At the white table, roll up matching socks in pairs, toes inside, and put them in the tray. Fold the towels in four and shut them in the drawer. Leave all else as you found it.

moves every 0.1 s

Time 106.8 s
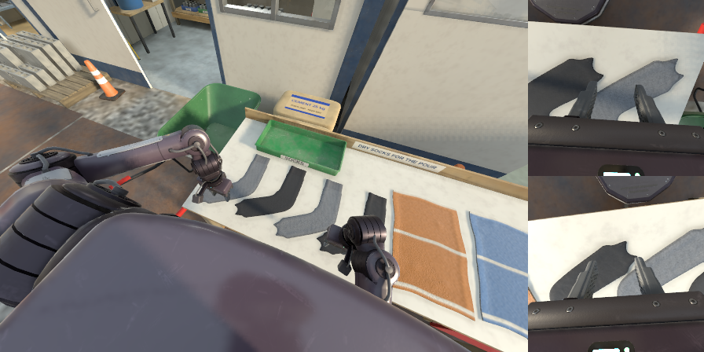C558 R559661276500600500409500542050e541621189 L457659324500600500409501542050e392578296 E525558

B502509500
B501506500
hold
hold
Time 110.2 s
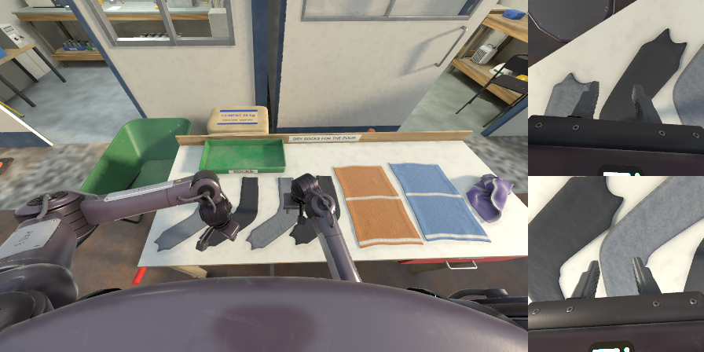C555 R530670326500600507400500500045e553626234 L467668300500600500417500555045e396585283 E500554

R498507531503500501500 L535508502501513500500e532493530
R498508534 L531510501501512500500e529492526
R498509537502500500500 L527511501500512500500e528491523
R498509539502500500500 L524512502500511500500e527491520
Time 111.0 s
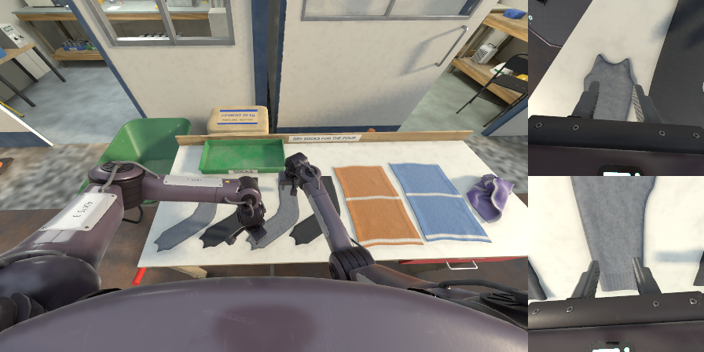C555 R528679358500599512400500500045e552620263 L489678302500600500440500580045e420581299 E500554

R499506527 L516509500500508500500
R499503519501500500500 L511506500500505500500
R499502511 L507503500500503500500
R499500504501500500500 L503501499
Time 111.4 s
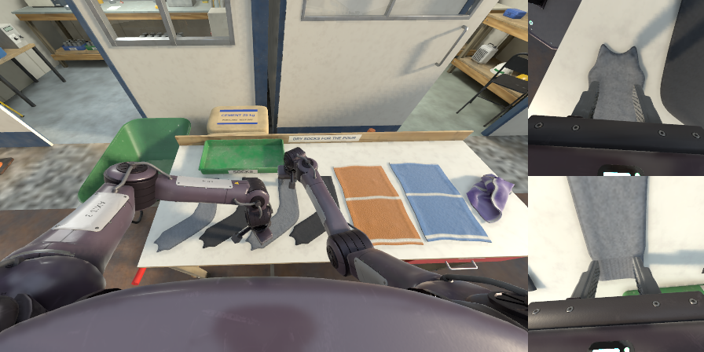C555 R528681366500599513400500500045e551615272 L494681302499600500446500584045e426583300 E500554

hold
hold
hold
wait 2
L499499500
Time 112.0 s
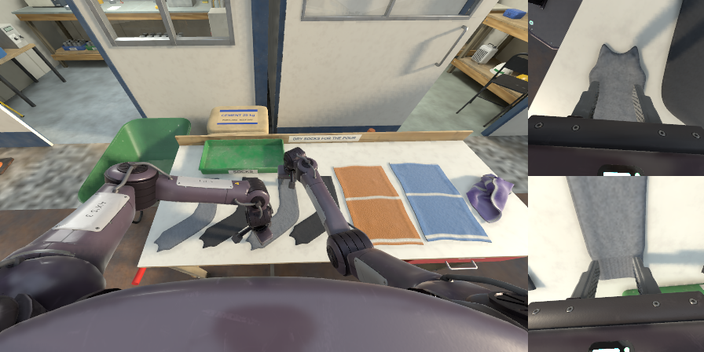C555 R528681367500599514400500500045e551615272 L494681302500600500446500584045e426583300 E500554

R499499499
L499499499
hold
hold
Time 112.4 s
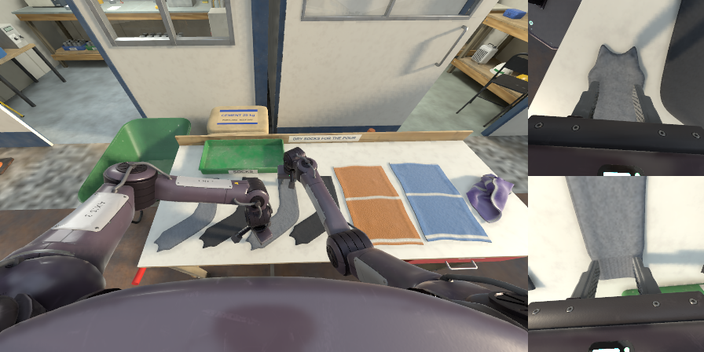C555 R527681367500599514400500500045e551615272 L493681302500600500446500584045e426583300 E500554

L500500499
R500501499 L500502499
R500504499 L500505499
R500508499 L500508499
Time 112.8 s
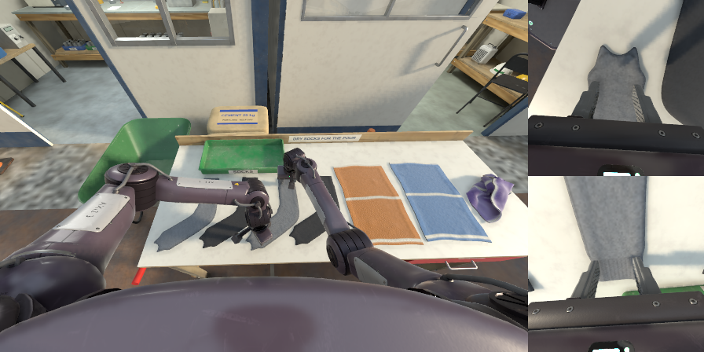C555 R527683367500599514400500500045e551615272 L493683302499600500446500584045e426584300 E500554

R500511498501500500500 L500512499501500499500
R500511498 L500512499
R500510499 L499510499
R500506499 L500506499
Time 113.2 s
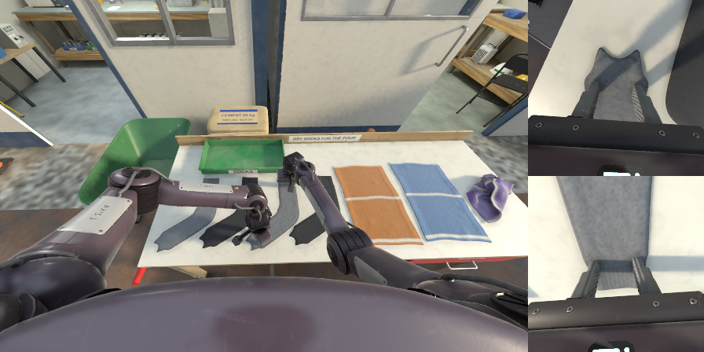C555 R527688367500599514400500500045e551615273 L493688302500600500446500584045e426586299 E500554

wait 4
R500500499 L500501499
hold
R500501499 L500501499
hold
L500502499
hold
hold
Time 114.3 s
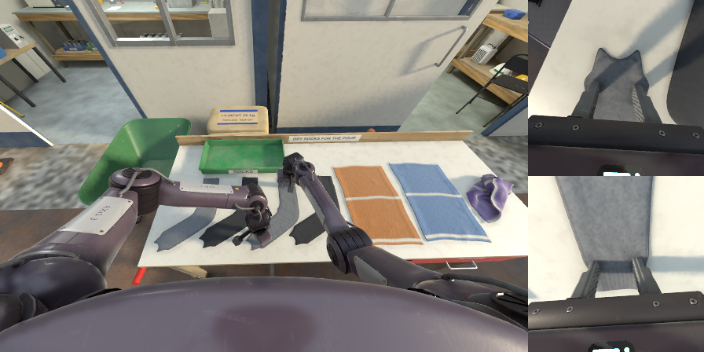C555 R527688367500599514400500500045e551615274 L494688303500600501446500584045e427586299 E500554

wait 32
R500501499500500500497 L500502499500500500497
hold
hold
R500501499500500500496 L500502499500500500508
R500501499500500500508 L500502499500500500497
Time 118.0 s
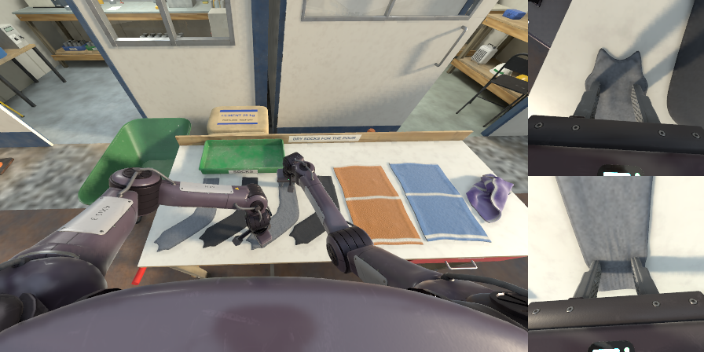C555 R527688367500599514400500500041e551614274 L494688303500600500446500584042e427587299 E500554

R500501499500500500497
hold
hold
L499502499500500500496
R500501499500500500497
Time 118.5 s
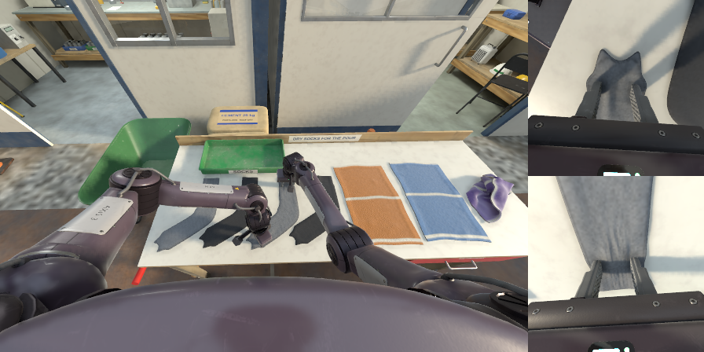C555 R527688367500599514400500500039e551614274 L494688303500600500446500584039e426587299 E500554

L499502499500500500497
R501501498500500500497
L499502499500500500497
R500501498500500500497
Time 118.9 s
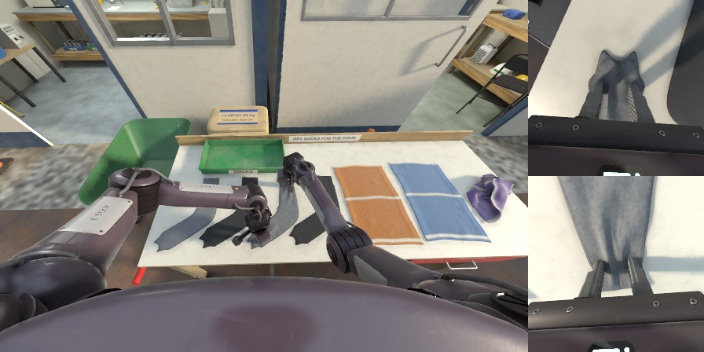C555 R527688367500599514400500500033e551614274 L494688303501600501447500585033e426586299 E500554

R500502499 L500502499500500500497
R500502499500500500497
R500501498 L499502499500500500497
R501501498500500500497
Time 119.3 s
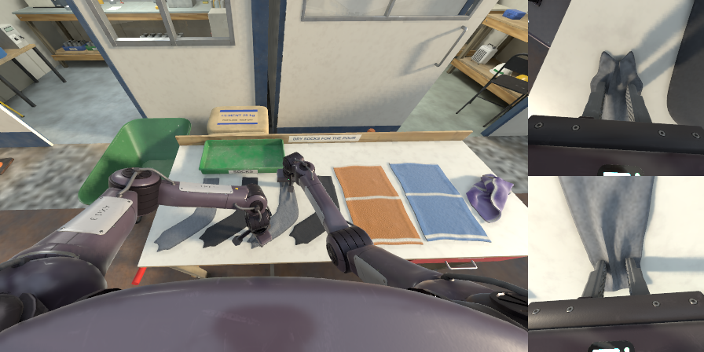C555 R527688367500599514400500500027e551614274 L494688303501600501447500585028e426586299 E500554

L499502499500500501497
R500502499500500500497
L500503498500500500497
R500502498500500500497
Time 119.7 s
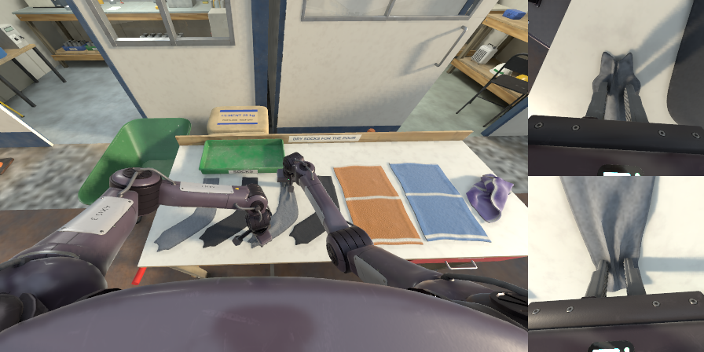C555 R527688367500599514400500500021e551614274 L494688303500600501447499585022e427587299 E500554

L499502499499500500497
R501501498500500500497
L499502499500500500497
R501502499500500500497
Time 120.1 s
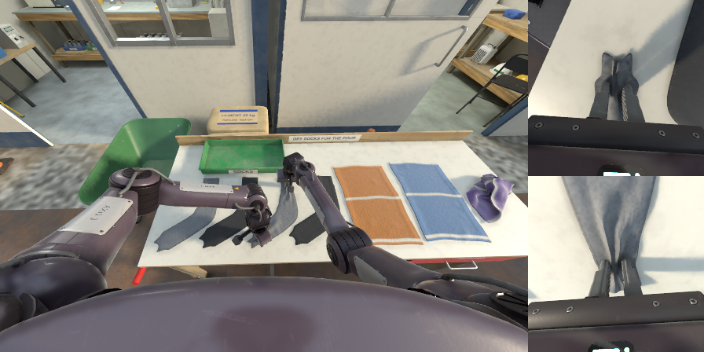C555 R527688367500599514400500500016e551615274 L494688303501600500447500585017e426586299 E500554

L499502499500500500497
R500501498500500500497
L499502499500500500497
R500502499500500500497
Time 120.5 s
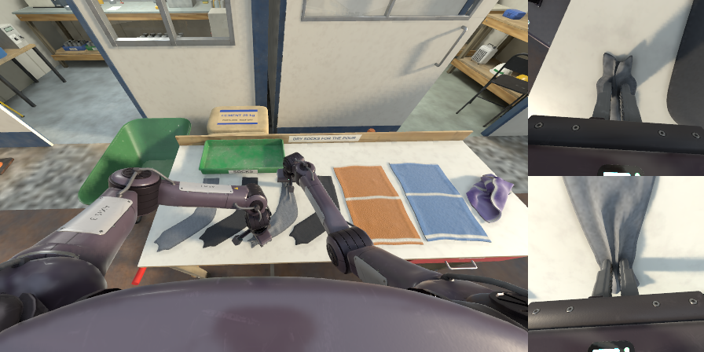C555 R527688367500599515400500500010e551615274 L494688303501600500447500585011e426586299 E500554

L500503498500499501497
hold
R501501498 L500502498500500500497
hold
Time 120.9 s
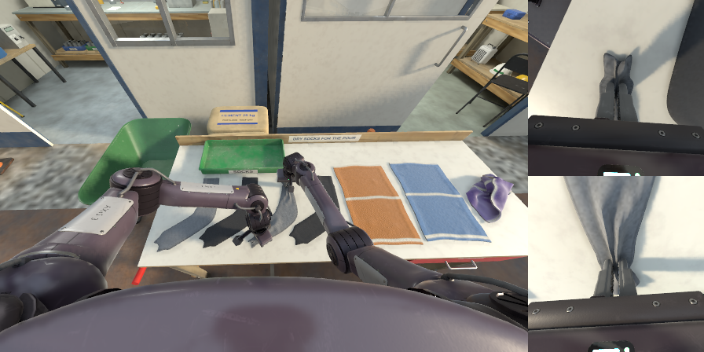C555 R527688367500599515400500500007e551615274 L494688303500600501447499584004e427587299 E500554

L499502499
R500502499
hold
R500501498 L499503499500500500508
hold
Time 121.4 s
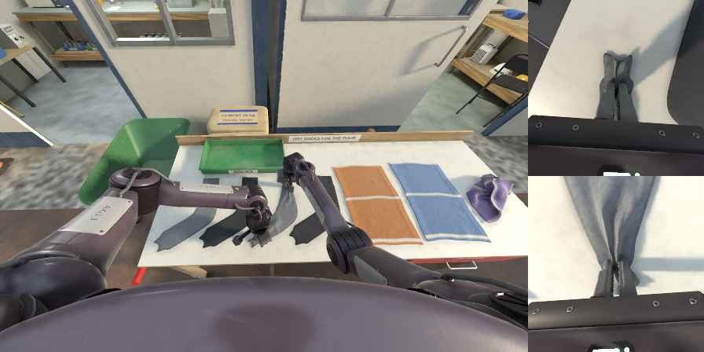C555 R527688367500599515400500500007e551615274 L494688303501600501447500585004e427587299 E500554

L499502499
L499502499500500500508
R501502499
hold
R500501499
hold
hold
L499503499
hold
L499502499
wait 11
R500499499500500500497 L499500499500500500505
R500496499 L499497499
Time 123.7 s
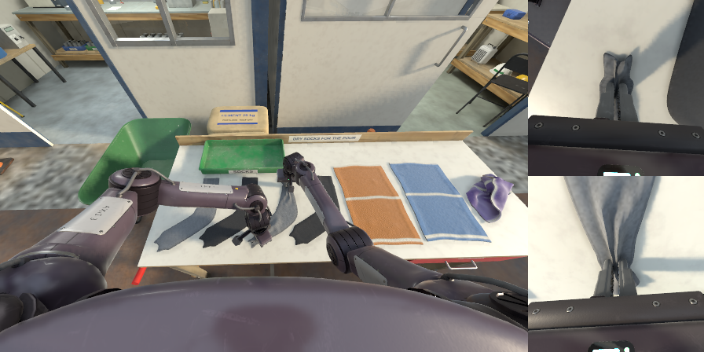C555 R527688367500599514400500500007e551615274 L494688303501600501447500585004e426587299 E500554

R500490499500500500505 L499491499499499501500
R500483498 L500484498
R500479498500500500505 L500479498
R500477498 L499477499
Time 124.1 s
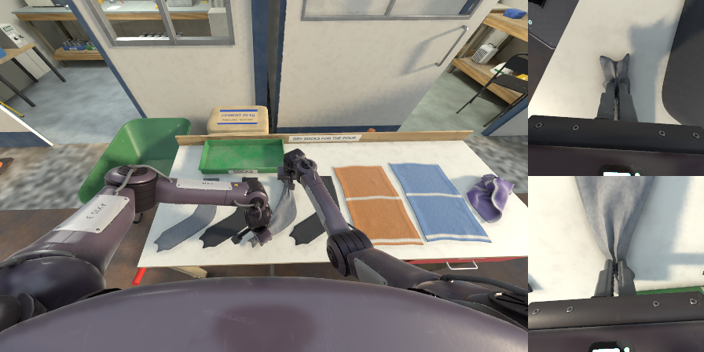C555 R527682367500599514400500500006e551615272 L493682302500600500446500584004e425584299 E500554

R498475499 L498476499
R496475499 L496475500e497482507
R493476500 L494476500e497474510
R492476500 L492477499e496473509
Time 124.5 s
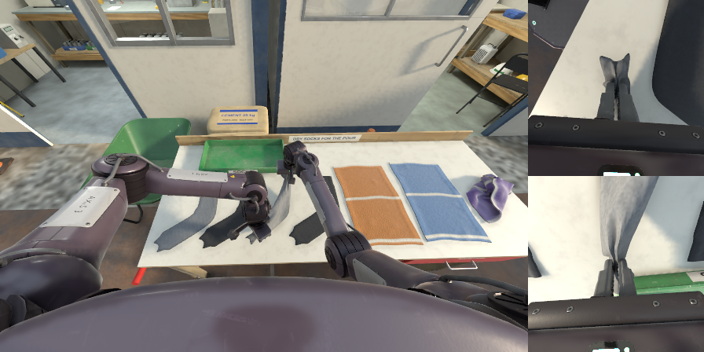C555 R526671367500599514400500500006e549616271 L492671303500600500446500584004e423577302 E500554

R491476499 L491478499e494474507
R490478499 L490478499e494474505
R491481499 L491481499e494476504
R493484499 L492484499e496482502
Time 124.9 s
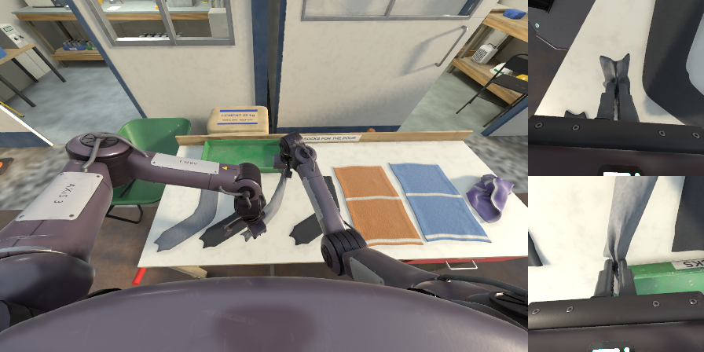C555 R522662367500599514400500500006e547615272 L488662303500600500446500584004e420565305 E500554

R495489499 L494489499e495491500
R496493499 L497493500
L499497499
R500498499
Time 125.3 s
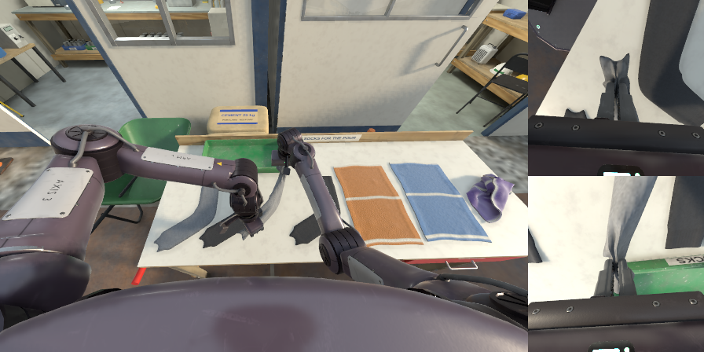C555 R520658367500599514400500500006e546614273 L486658303500600500446500584004e418562305 E500554

R501499499
hold
hold
hold
L501499499
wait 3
B500502500
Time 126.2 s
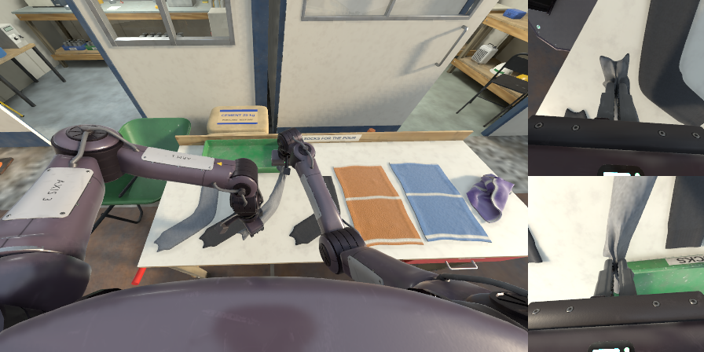C555 R520658367500599514400500500006e546614273 L486658303500600500446500584004e418562305 E500554

B500510500
B500521500
R496499499500500499500 B500531500
B500540500
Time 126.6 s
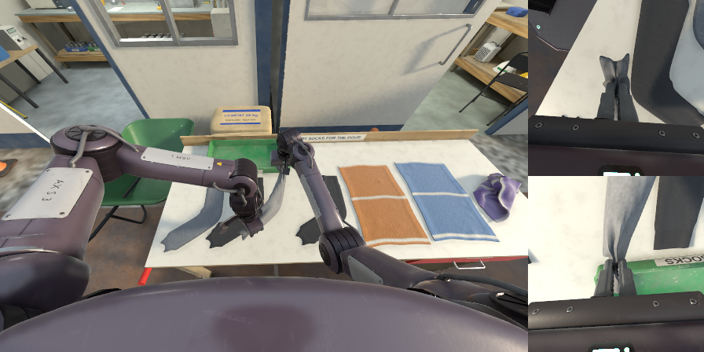C555 R519658367500599514400500500006e546614273 L485658303499600500446500584004e419562304 E500554

L496500499 B500548501
B500554501
B500557500
B500558500
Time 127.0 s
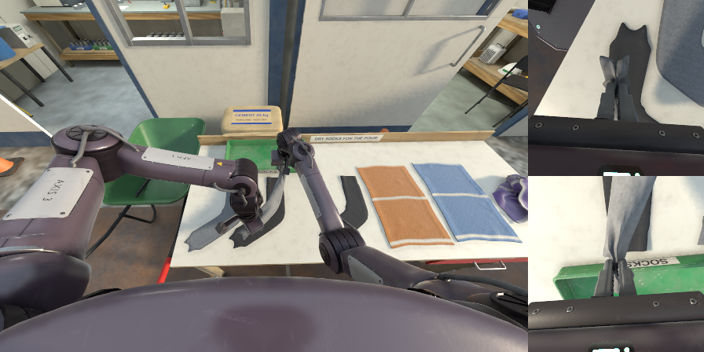C555 R520658367500599514400500500006e550614273 L486659303500600500446500584004e422562305 E500554

B500558500
B500555500
B500551500
B500544501
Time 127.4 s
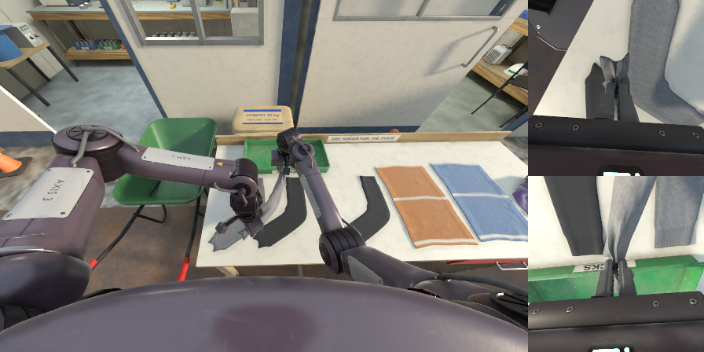C555 R520658367501599514400501500006e550614273 L487659303500600500446500584004e422562305 E500554

R503499499 B500536501
B500527500
B500517499
hold
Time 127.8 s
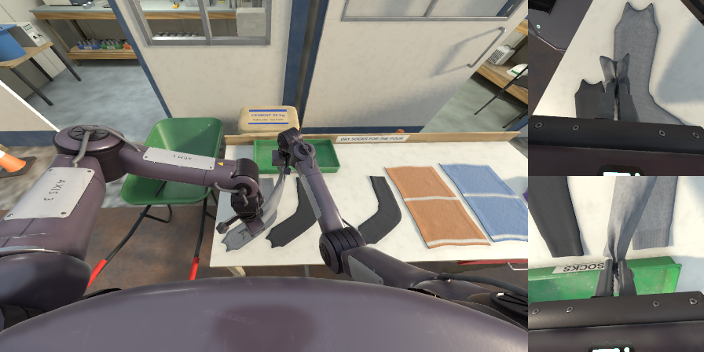C555 R521658367501599514400501500006e548614273 L487659303500600500446500584004e421562305 E500554

hold
hold
hold
hold
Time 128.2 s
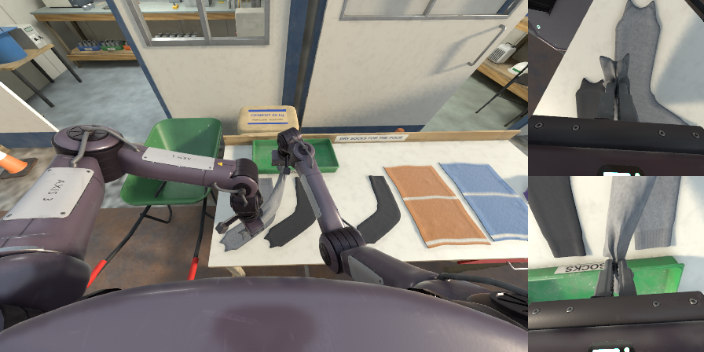C555 R520658367500599514400500500006e545614273 L486659303500600500446500584004e418562305 E500554

hold
hold
hold
hold
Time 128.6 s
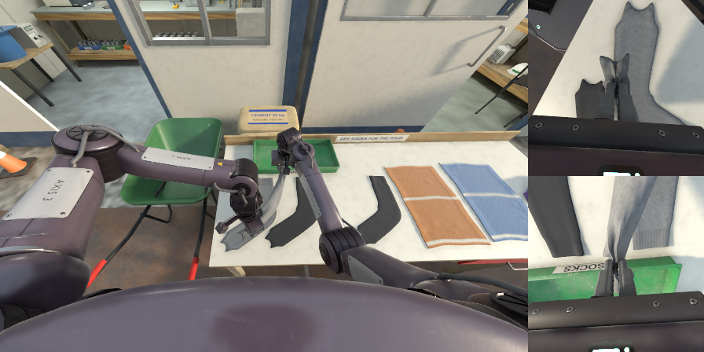C555 R520658367500599514400500500006e546614273 L486659303500600500446500584004e419562305 E500554

hold
hold
hold
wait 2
R498501499 L499501498
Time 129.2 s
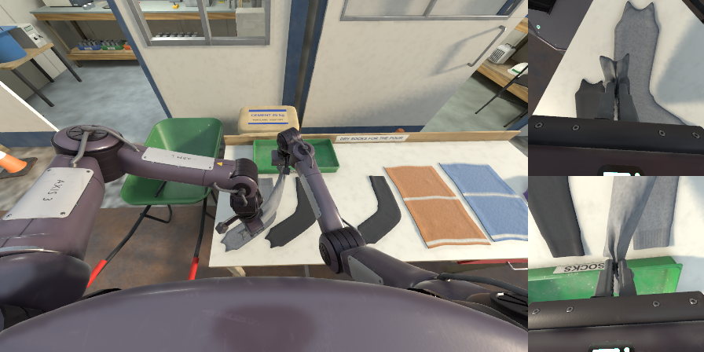C555 R520658367500599514400500500006e546614273 L486659303500600500446500584004e419562305 E500554

R496503498501500500500 L497503498
R493506498503499500500 L493506497
R490509499504499500500 L490509496500499500500
R487511498504499500500 L488512495
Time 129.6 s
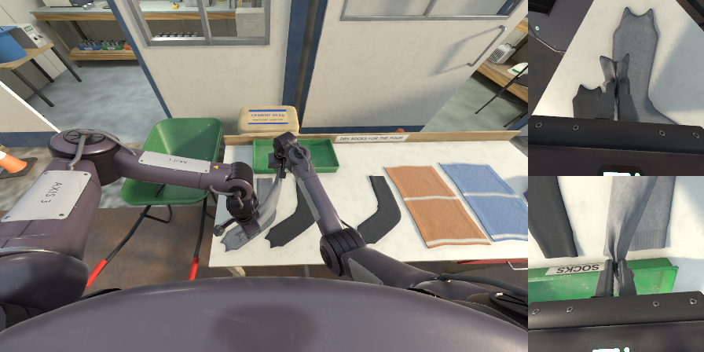C555 R516662367500598518400500499006e547615272 L483662302500600500446500584004e416564304 E500554

R485513498504499501500 L486514495500499500500
R485515498504499501500 L486514496
R486515499504499500500 L487515496
R487516499 L488516498501499500500
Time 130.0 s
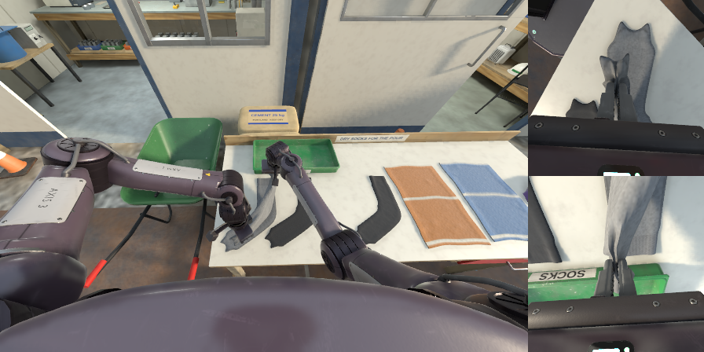C555 R510669367500597523400500498006e547616271 L477669301500600500445500583004e412567301 E500554

R488517499 L488517499
R488517499501500501500 L488518498
R489518499 L489518499
R490518499 L490519499e497505497
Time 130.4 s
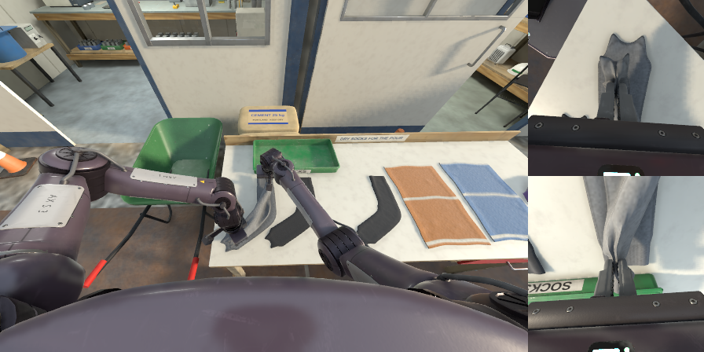C555 R504677367499597524400500498006e546614273 L472677301500600500444500583004e408570298 E500554

R491518500 L491519499
R493516500 L493516500
R495514499 L495514499
R497509499 L497510499
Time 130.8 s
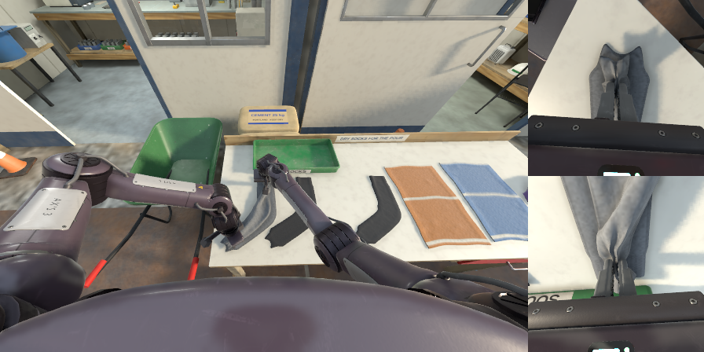C555 R501684367499597524400500498006e543613275 L469684301500600500444500583004e407573297 E500554

R498505498 L498506499
R500502498
hold
hold
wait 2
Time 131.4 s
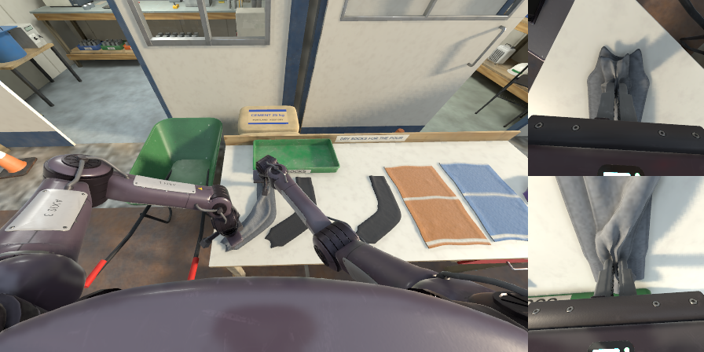C555 R501685367499597524400500498006e543612275 L468686301500600500444500583004e407573297 E500554

R500499499e503495508
Re507492512
Re508491514
Re508491514
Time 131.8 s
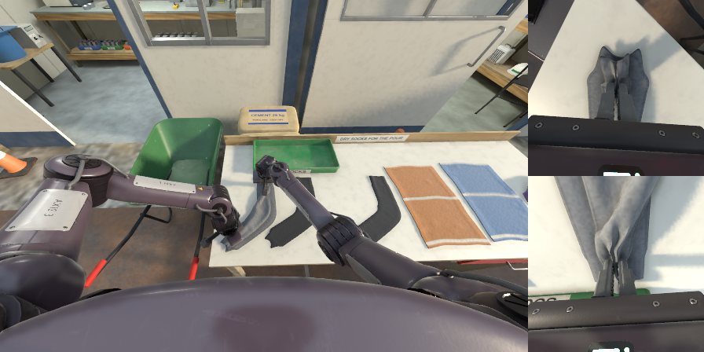C555 R501686367499597524400500498006e546611278 L468686301500600500444500583004e407574297 E500554

Re506490515
Re505488516
Re503486516
Re502485516
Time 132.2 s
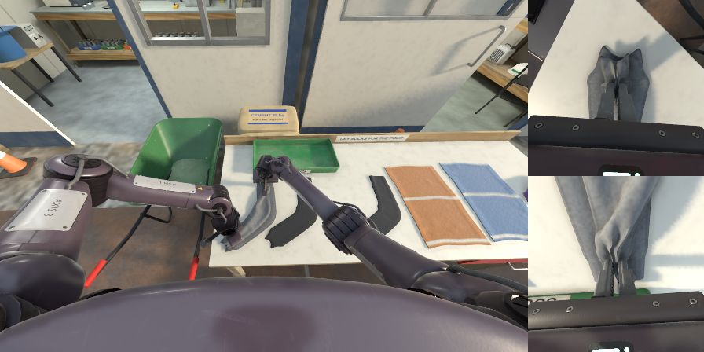C555 R501685367499597524400500498006e549606284 L468685301500600500444500583004e407573297 E500554

Re501484517
Re500483516
Re498483515
Re496483515
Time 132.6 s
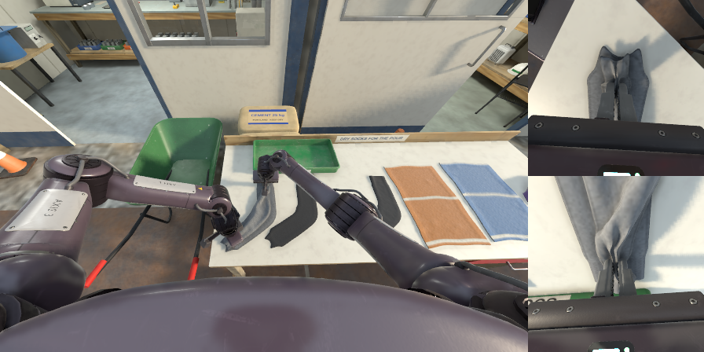C555 R501686367499597524400500498006e551600290 L468686301500600500444500583004e407574296 E500554

Re495483514
Re494483513
Re492483512
Re491484510
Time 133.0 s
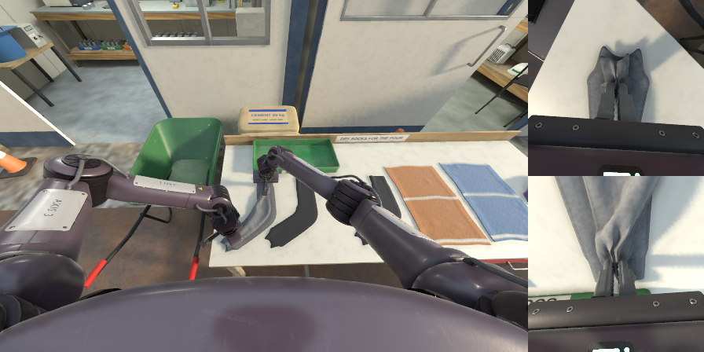C555 R501686367499597524400500498006e550593295 L468685301500600500444500583004e407573296 E500554

Re491484509
Re490485509
Re490486507
Re490487506
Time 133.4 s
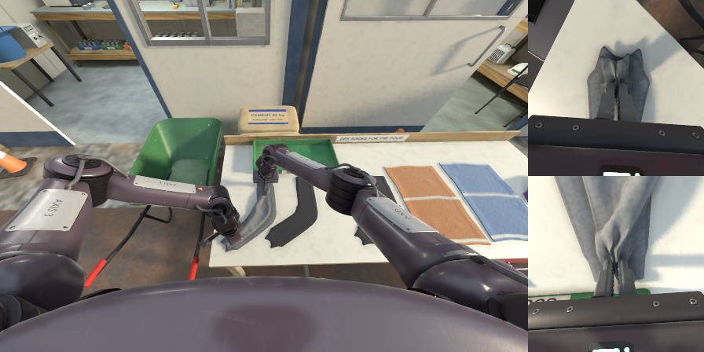C555 R501686367499597524400500498006e548587299 L468686301500600500444500583004e407574296 E500554

Re489487506
Re489488505
R501499498500500500540 L501500499500500500540
R501501498500500500540 L501502498499500500540
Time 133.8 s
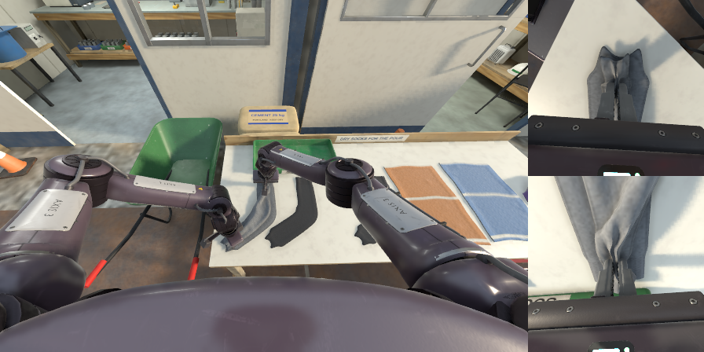C555 R501686367499597524400500498006e546582301 L468686301500600500444500583004e407574296 E500554

R501502498500500499540 L501502498499500500540
R500500498500500500540 L501501499500500500540
R500499497500500500534 L500500499500500500540
L500499499500500500540
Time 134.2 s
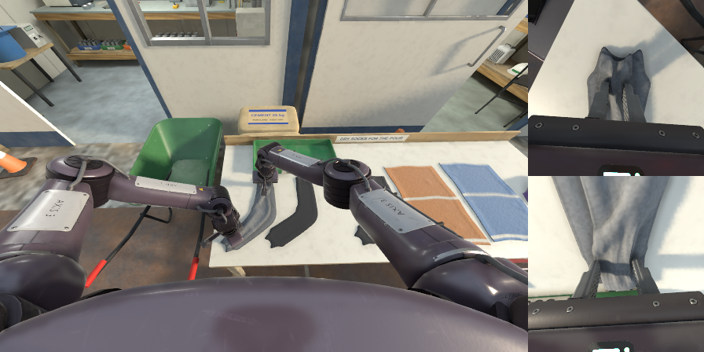C555 R500686367500597524400500498046e544583301 L468687300500600499444501583026e407574296 E500554

L501499499500500500529
R502499498
hold
hold
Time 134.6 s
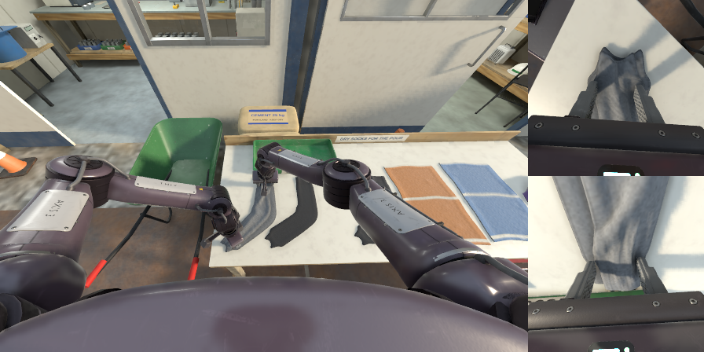C555 R500686367500597524400500498056e544583301 L468687300500600499444501583055e407574296 E500554

R501496498 L501497499
R501491498e501493503 L501493499
R503484498 L500488499
R504477497 L500482499
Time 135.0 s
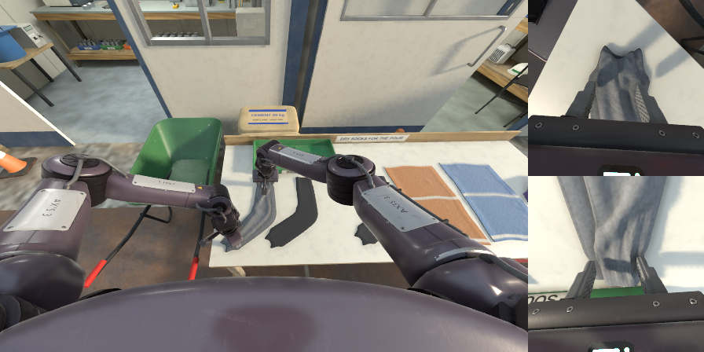C555 R501683367500597524400501498056e547580302 L468684300500600499444501583055e406573296 E500554

R509473494 L501479499
R517473491499500500500 L501479500
R526477487498501500500 L501484499
R533483483497501500500 L501489499
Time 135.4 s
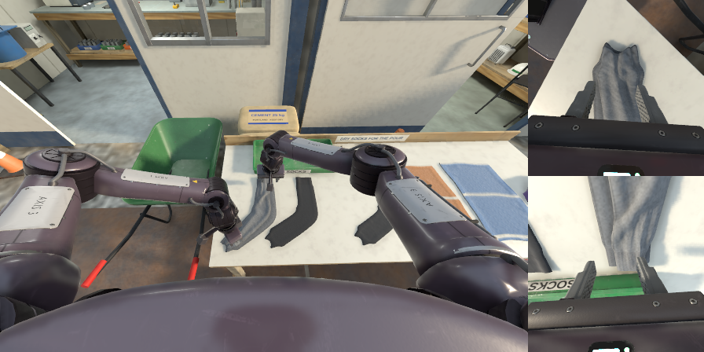C555 R508672364500597523400501499056e561575304 L468676300500600499444501583055e404569296 E500554

R538487482496501500500e539490497 L501492499
R540489481496501500500e538490495 L501493499e502494502
R540489480497501500500e538492491 L500494499
R540490480497502500500e536493489 L501494499
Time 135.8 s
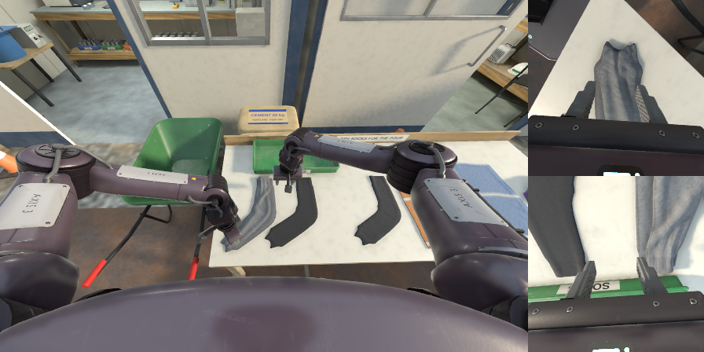C555 R524667356500598518400500500056e579571301 L468673300500600499444501583055e404567297 E500554

R540490480497502500500e535492487 L500495499
R539489480496501500500 L500494499
R539489481496501500500 L500494499
R539490481497501500500 L500495499
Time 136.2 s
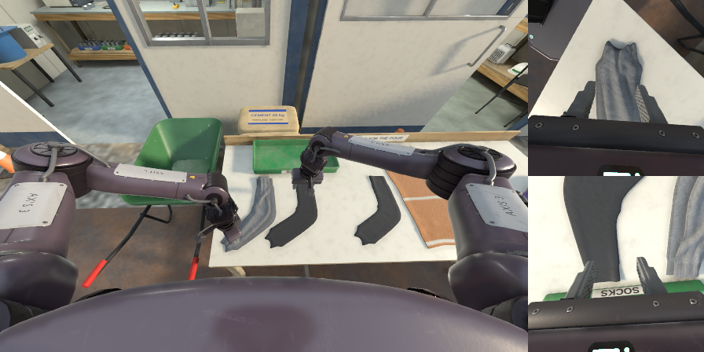C555 R542662347500599513400500502056e595567295 L468670300500600499444501583055e403565297 E500554

R536491481497501500500 L500495500
R532491483497501500500 L500495499
R525493488498501500500 L500496499
R516495492 L499498499
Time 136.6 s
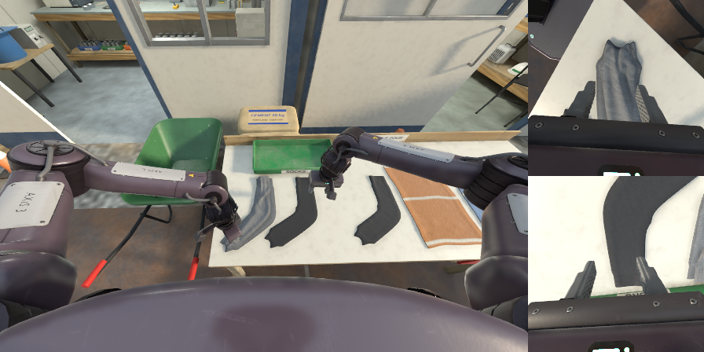C555 R556659341500600510400500504056e606565286 L468668301500600499444501583055e403565297 E500554

R508497495 L499499499
R502499497499500500500
hold
R499499499
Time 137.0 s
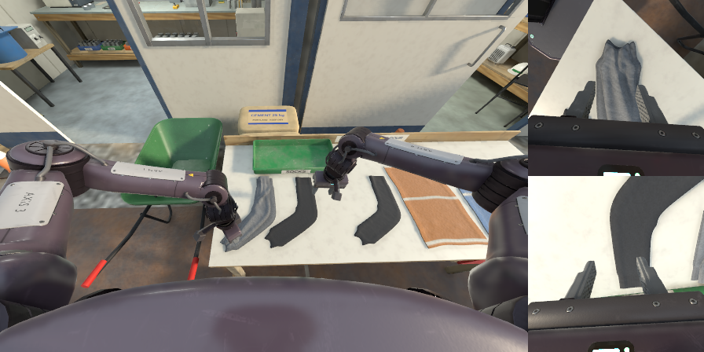C555 R558658340500600509400500504056e607564285 L468668301500600499444501583055e403565297 E500554

hold
hold
hold
R499499499 L499499498
hold
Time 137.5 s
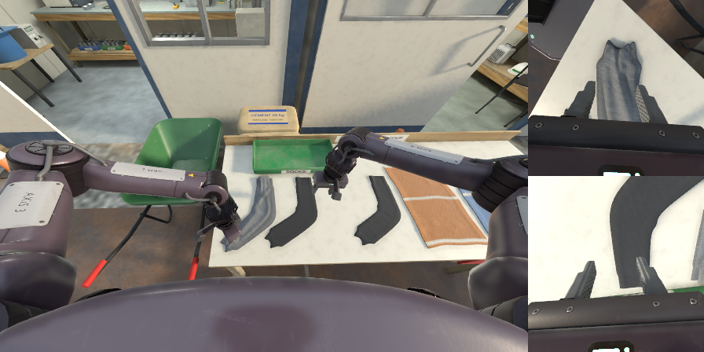C555 R558658340500600508400500504056e607564285 L468668300500600499444501583055e403565297 E500554

hold
hold
R500497499e498495503 L499497499
R500490499e497489503 L499491499e502491501
R499482499e497482503 L500483499e502483501
